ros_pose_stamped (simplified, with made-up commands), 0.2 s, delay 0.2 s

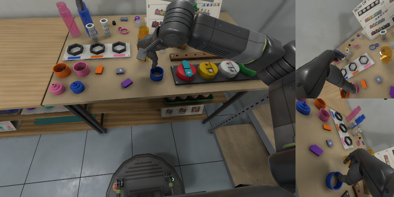R 533 -59 880, 10 -13 -99, 79 61 0, 23, tips 15 20 124, 15 73 126, 6 43 74, -10 40 66, -22 39 60. L 604 127 1077, 0 0 -100, -100 0 0, 96, tips 15 12 123, 21 -106 124, 4 -106 125, -13 -107 122, -28 -104 102. Base. Camera 160 -9 1231, 50 -7 -86, -10 -99 2
right_pose: {position: {x: 0.5330, y: -0.0589, z: 0.8799}, orientation: {x: 0.438, y: 0.895, z: -0.037, w: 0.074}}
right_gripper: {position: 0.0231}
right_thumb: {thumb_x: 0.0151, thumb_y: 0.0203, thumb_z: 0.1245}
right_index: {index_x: 0.0154, index_y: 0.0734, index_z: 0.1258}
right_middle: {middle_x: 0.0063, middle_y: 0.0432, middle_z: 0.0745}
right_ring: {ring_x: -0.0098, ring_y: 0.0400, ring_z: 0.0659}
right_little: {little_x: -0.0216, little_y: 0.0394, little_z: 0.0598}
left_pose: {position: {x: 0.6038, y: 0.1266, z: 1.0773}, orientation: {x: 0.707, y: -0.707, z: -0.001, w: 0.000}}
left_gripper: {position: 0.0960}
left_thumb: {thumb_x: 0.0150, thumb_y: 0.0120, thumb_z: 0.1231}
left_index: {index_x: 0.0211, index_y: -0.1057, index_z: 0.1242}
left_middle: {middle_x: 0.0040, middle_y: -0.1062, middle_z: 0.1253}
left_ring: {ring_x: -0.0125, ring_y: -0.1069, ring_z: 0.1215}
left_little: {little_x: -0.0282, little_y: -0.1044, little_z: 0.1022}
base: {forward: 0.0000, left: 0.0000, turn_left: 0.000}

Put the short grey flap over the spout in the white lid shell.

right_pose: {position: {x: 0.5357, y: 0.0301, z: 0.8798}, orientation: {x: 0.614, y: 0.789, z: -0.011, w: 0.017}}
right_thumb: {thumb_x: 0.0155, thumb_y: 0.0200, thumb_z: 0.1245}
right_index: {index_x: 0.0156, index_y: 0.0736, index_z: 0.1253}
right_middle: {middle_x: 0.0063, middle_y: 0.0433, middle_z: 0.0746}
right_little: {little_x: -0.0215, little_y: 0.0395, little_z: 0.0591}
left_pose: {position: {x: 0.6042, y: 0.1275, z: 1.0771}, orientation: {x: 0.707, y: -0.707, z: -0.001, w: 0.000}}
base: {forward: 0.0000, left: -0.0001, turn_left: 0.000}
